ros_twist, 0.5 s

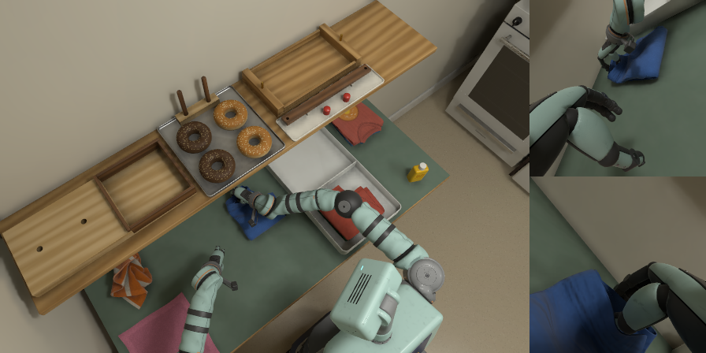R 760 7 26, 38 8 -92, 90 19 39, 17, tips 12 24 105, 18 53 106, 3 53 105. L 559 217 116, 1 0 -100, -77 64 0, 55, tips 13 -5 105, 18 -73 105, 3 -73 105. Base. Camera 187 306 1473, 36 -27 -89, -62 -79 -1

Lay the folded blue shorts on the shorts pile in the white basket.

right_twist: {linear: {x: 0.017, y: 0.000, z: 0.005}, angular: {x: 0.00, y: -0.04, z: 0.00}}
right_gripper: {position: 0.024}
right_thumb: {thumb_x: 0.000, thumb_y: -0.009, thumb_z: -0.001}
right_index: {index_x: 0.000, index_y: 0.009, index_z: 0.000}
right_middle: {middle_x: 0.000, middle_y: 0.010, middle_z: 0.000}
left_twist: {linear: {x: 0.000, y: 0.000, z: 0.000}, angular: {x: 0.00, y: 0.00, z: 0.00}}
left_gripper: {position: 0.055}
left_thumb: {thumb_x: 0.000, thumb_y: 0.000, thumb_z: 0.000}
left_index: {index_x: 0.000, index_y: 0.000, index_z: 0.000}
left_middle: {middle_x: 0.000, middle_y: 0.000, middle_z: 0.000}
cmd_vel: {linear: {x: 0.000, y: 0.000}, angular: {z: 0.000}}
